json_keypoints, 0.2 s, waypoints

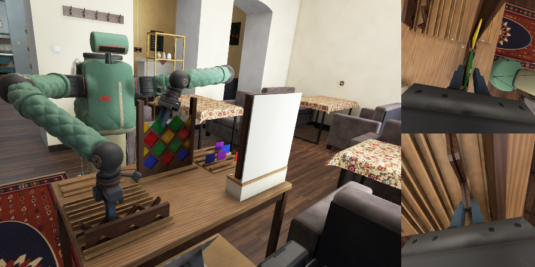R 1012 -176 45, 0 0 -100, 99 16 0, 15. L 715 103 255, 6 -40 -91, -99 -15 0, 24. Base. Camera 1700 -283 554, -81 50 -31, 50 86 8
{"right": {"points": [1012.0, -175.4, 164.8, 994.3, -178.3, 44.9, 1029.0, -172.8, 44.8]}, "left": {"points": [707.7, 151.4, 364.1, 693.5, 99.8, 254.5, 737.1, 106.5, 254.5]}, "base": [0.0, 0.0, 0.000]}

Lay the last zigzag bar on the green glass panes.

{"right": {"points": [1011.2, -175.7, 170.9, 1001.3, -177.5, 50.9, 1021.0, -174.3, 50.9]}, "left": {"points": [707.2, 151.3, 371.4, 693.0, 99.6, 261.7, 736.6, 106.3, 261.8]}, "base": [0.0, 0.1, 0.000]}
